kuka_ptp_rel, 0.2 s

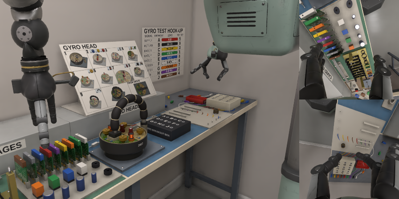R joints 110 94 -118 128 -79 -10 107, 357 -440 205, 12 0 -99, 95 28 11, 35, tips 0 -28 145, 23 99 133, 0 25 146, -23 99 132. L joints 108 67 -125 115 -69 -1 107, 433 369 183, 0 -2 -100, -88 48 -1, 126, tips 0 75 145, 23 -73 147, 0 -74 147, -23 -74 147. Torso joints 843. Base. Camera -134 651 427, 60 -75 -28, -78 -63 0

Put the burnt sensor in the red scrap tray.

R: PTP_REL {A1 -1.41, A2 3.12, A3 -0.13, A4 -3.52, A5 2.09, A6 -0.51, A7 1.41}
R: SET_index({index_x 0.0, index_y 1.5, index_z -1.5})
